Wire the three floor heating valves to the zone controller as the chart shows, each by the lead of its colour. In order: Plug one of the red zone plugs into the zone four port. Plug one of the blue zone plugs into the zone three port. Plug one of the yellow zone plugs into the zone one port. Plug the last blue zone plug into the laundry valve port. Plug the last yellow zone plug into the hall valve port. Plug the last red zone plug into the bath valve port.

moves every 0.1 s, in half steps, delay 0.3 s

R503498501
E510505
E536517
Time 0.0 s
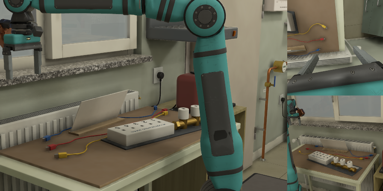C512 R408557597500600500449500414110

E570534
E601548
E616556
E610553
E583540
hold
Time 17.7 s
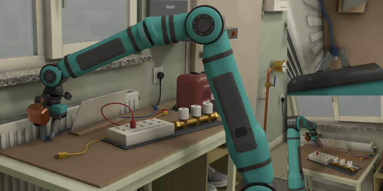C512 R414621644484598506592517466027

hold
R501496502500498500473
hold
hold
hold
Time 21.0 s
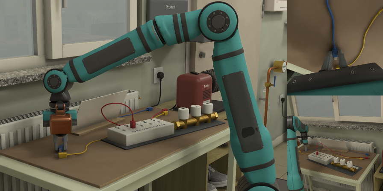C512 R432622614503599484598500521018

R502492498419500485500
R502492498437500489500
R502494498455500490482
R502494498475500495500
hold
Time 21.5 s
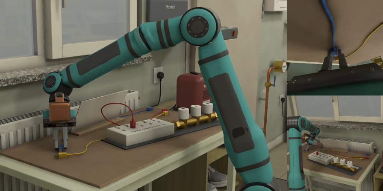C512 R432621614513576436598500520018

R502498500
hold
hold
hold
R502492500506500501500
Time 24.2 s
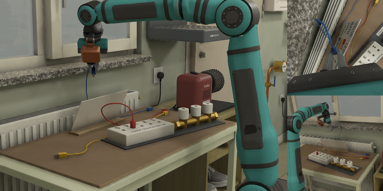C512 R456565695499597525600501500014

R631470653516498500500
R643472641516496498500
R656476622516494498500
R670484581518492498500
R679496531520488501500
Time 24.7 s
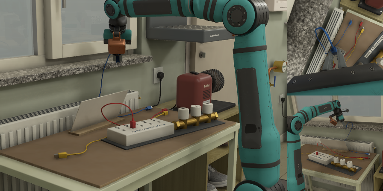C512 R480559725498594535600501501014

R670512465522484501500
R649526410522480501500
R611542364520476502500
R575552339518472502500
R536560327518468502500
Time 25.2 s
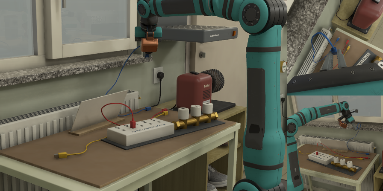C512 R512557736495588547600501509014

R507562324516466503500
R482564324513464505500
R466566327513462506500
R451566331511462506500
R440568334511460506500
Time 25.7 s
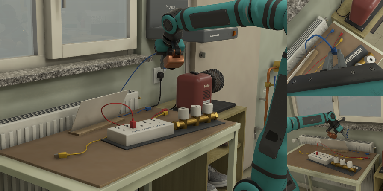C512 R523568705484581556596500528014

R431570339508460506500
R427576346507460508500
R429588361505464507500
R436598381504468505500
R450598411502476504500
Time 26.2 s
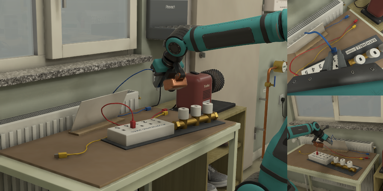C512 R512581673467576557586499551014

R465590440500484503500
R480566465
R490544484500496500500
R495520493500498500500
hold
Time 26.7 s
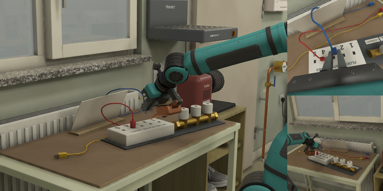C512 R502599653455572552576500565014

hold
hold
R501504499
R501508496
R501514496
R501514496
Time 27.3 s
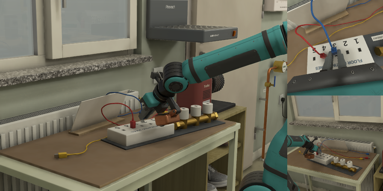C512 R501603652454573551575500566014

R500514497
R501514499
R501514499
R501514499
R501516499
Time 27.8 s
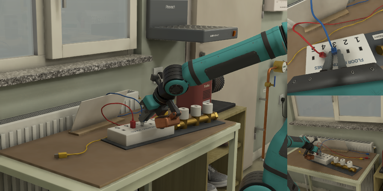C512 R501606652454573551575500566014

R501520499
R501522499
hold
hold
hold
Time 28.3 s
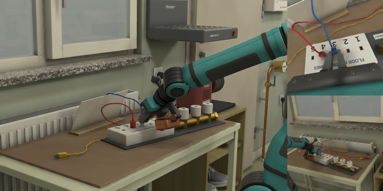C512 R501606651453571553575501566014

R500514500
R500506500
R500492500
R501480499
R501474499
R501474499
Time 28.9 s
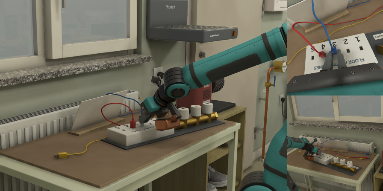C512 R501606651453571552575500566014

hold
hold
hold
hold
R501502501506502502500
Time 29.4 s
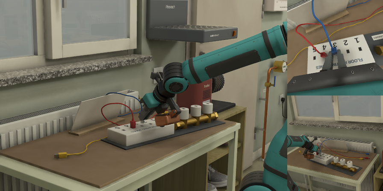C512 R501603651454573551575500566014

R500508503510502506500
R500514503512502508500
R500516500509500508500
R501516498
R501514498
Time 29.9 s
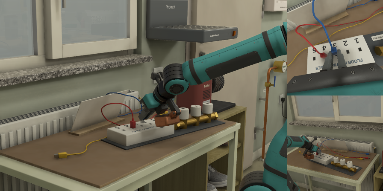C512 R501604652453570554575500566014

R501512498502500501500
R500514500
R500514500
R502514501
R502512501
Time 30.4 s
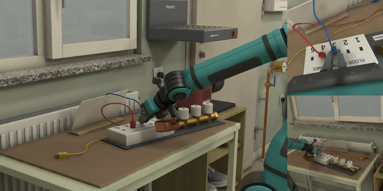C512 R501607652451567556575500566014

hold
hold
hold
R500512503
R499518504
R499520504
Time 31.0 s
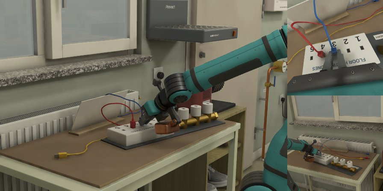C512 R501608652451566556575500566014

R498522506
R498522506
R498520506
R499514504
R500506503
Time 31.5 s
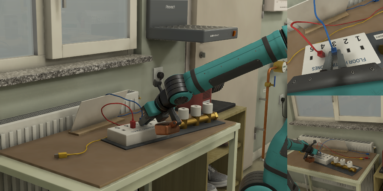C512 R501609652450566557575500566014

R500500503
R502498501
hold
hold
hold
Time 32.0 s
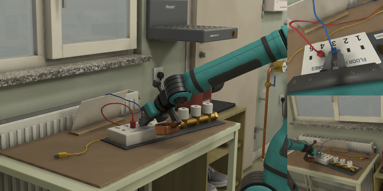C512 R501609652451567556575500566014

R500504503
R499512504
R498516506
R498520506
R498522506
R498520506
R499512504
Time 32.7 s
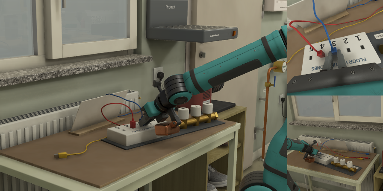C512 R501609652450566556575500566014

R500502503
R500498503
R502496501
R501494501
hold
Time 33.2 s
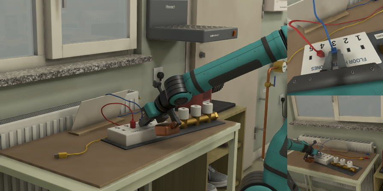C512 R501610652451567556575500566014

hold
hold
R502494501502500501513
hold
hold
hold
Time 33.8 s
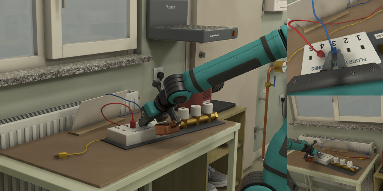C512 R501610652451568556575500566014

hold
hold
R507490492
R513480482498500499500
R521454455495502496500
R521434428489506491500
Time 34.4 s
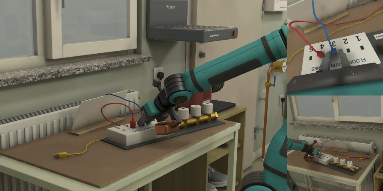C512 R501609652451567556575500566027

R490434411476520482500
R455452408463536473500
R424474416451550468500
R412490424447560468500
R414496435444568473500
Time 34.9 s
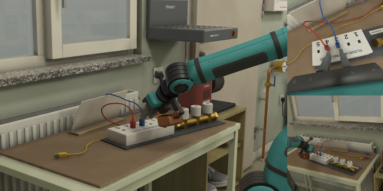C512 R502599640460575553580500560027

R418498441441574480500
R422500448441578486500
R423502451440580492500
R425504455441582499500
R426508455441582505500
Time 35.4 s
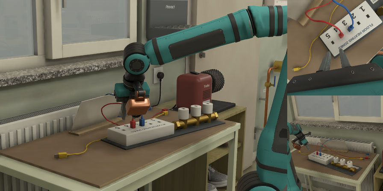C512 R485598627494595530598500519027

R427508458444582511500
R428510459444582518500
R428510460446580524500
R428512461447580530500
R426512459450578539500
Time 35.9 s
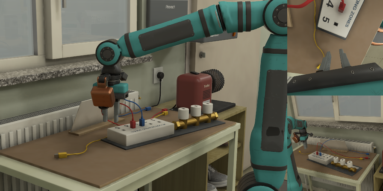C512 R471599618497600493594500465027

R424514459453576545500
R421516456456574551500
R418518454460570553500
R415524452467564555500
R414528453475556551500
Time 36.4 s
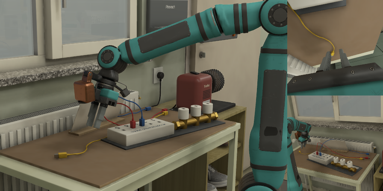C512 R456602610464588470564500423027

R423538458483544538500
R435544465490530526500
R458540477
R477528487499508508500
R493514496
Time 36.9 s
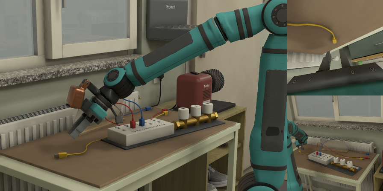C512 R440608600431567475533499406027

hold
hold
hold
R498506499
R496516499499502502500
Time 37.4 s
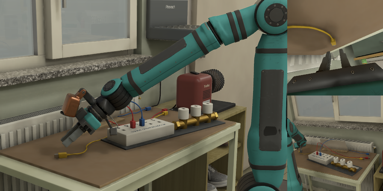C512 R437612599427565477530500405027

R494528498499504502500
R494534498
R494534498
R496532499500502500500
R501524498
R502516499
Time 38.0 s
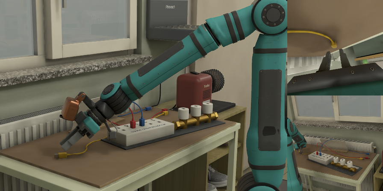C512 R436616599427564478529500404027

hold
hold
hold
R500498500499500502473
hold
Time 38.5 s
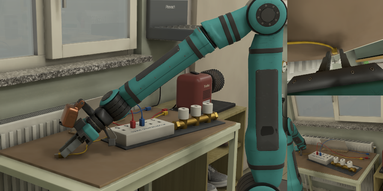C512 R435620598427564479528500404027

hold
hold
hold
hold
R506486502
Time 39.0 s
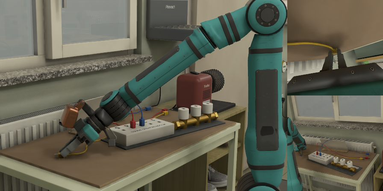C512 R435621598426564479528500404014

R515474506501500498500
R542456521502496494500
R570444537504488487500
R595442551510476474500
R609448559516466461500
R612460561524456451500
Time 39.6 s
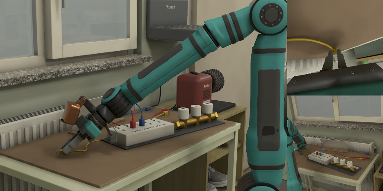C512 R439616601428566478530500405014

R611466561528448447500
R607472558534442448500
R602472556538436450500
R599474553539432456500
R598474551537428463500
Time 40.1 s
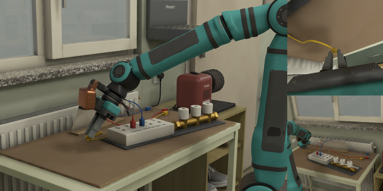C512 R460608611457586472556501417014

R597476550539426468500
R594474549541424474500
R592476549543422478500
R592476548545422482500
R590476549549424488500
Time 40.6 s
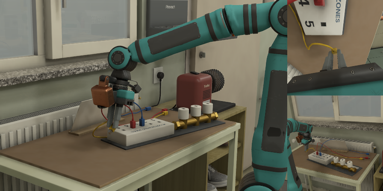C512 R478603621490598485588501452014

R590476548552424493500
R589476550553424498500
R589478554550424502500
R589478563550426507500
R586478571549430512500
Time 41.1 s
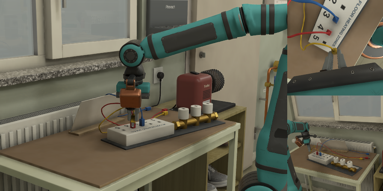C512 R496599631499599515600501501014

R579482585547432519500
R571486597546438521500
R555496604541446522500
R540506608536456522500
R525520599527468517500
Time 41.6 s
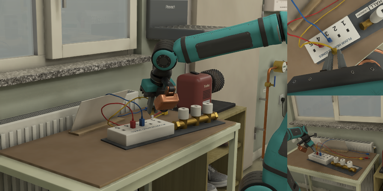C512 R512595646477589540588501547014

R512538585518480513500
R505542561511488509500
R500538537
R501524517
hold
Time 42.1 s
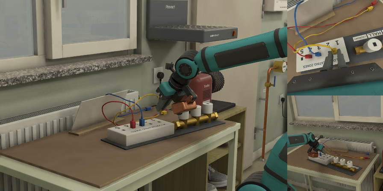C512 R517599664458578547576501565014

hold
hold
hold
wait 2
R500500500
hold
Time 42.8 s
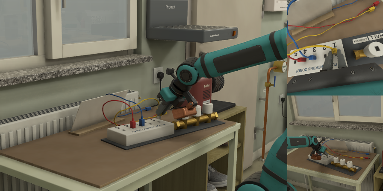C512 R517603666457577548575501566014

hold
R499504499
R500508497501502499500
R500514497
R501514499
R501514498
R501514498
R501514498
R500514500
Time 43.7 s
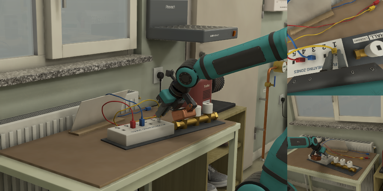C512 R517605666458577549575500566014

R500516500
R500516500
hold
hold
R500510500
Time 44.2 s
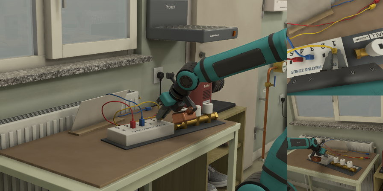C512 R517607666458576549575500566014

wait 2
R499516502
R497522503
R497526503
R496530505
hold
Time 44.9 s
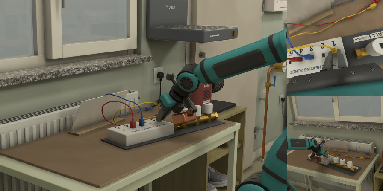C512 R517608666457576549575500566014

hold
R497512503
R499504502
R500500500
R500498500
hold
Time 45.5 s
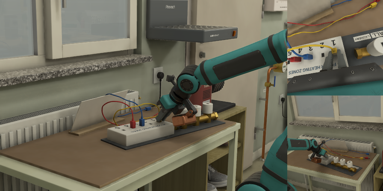C512 R517609666457575550575500566014

hold
hold
R500498500498500499513
hold
hold
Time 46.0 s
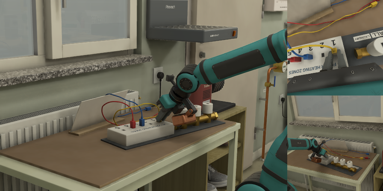C512 R517609666458576549575500566014

hold
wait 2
R505490494
R512476486
R527442481494502495500
R540414485488508489500
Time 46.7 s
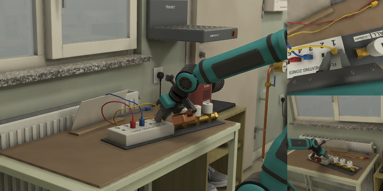C512 R517609666458577548575500566027

R537408519478526483500
R526422559470546480500
R509446590465568479500
R500464599464580482500
R496478593466590487500
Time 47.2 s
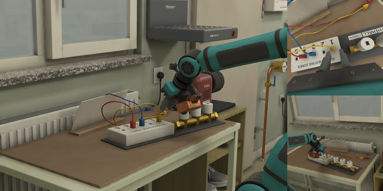C512 R523595666468584545581500558027

R496486588467594492506
R496492580470596497500
R497494577469598501500
R497496570468598505500
R498498566467598509500
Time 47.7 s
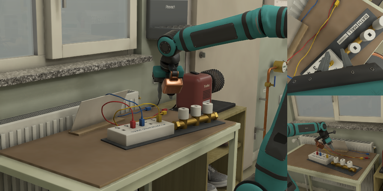C512 R522590684498595532600501504033

R496500564467596516500
R495502562469596520500
R496502561474596523500
R496504560477598523500
R497504558484598523500
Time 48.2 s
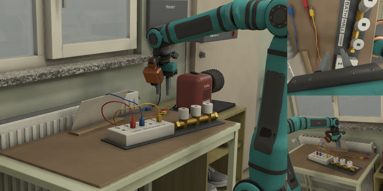C512 R521590697505600508581501442033

R496506559488600524500
R495508558491600525500
R496508557495600526500
R496508557499600525500
R496508556503602523500
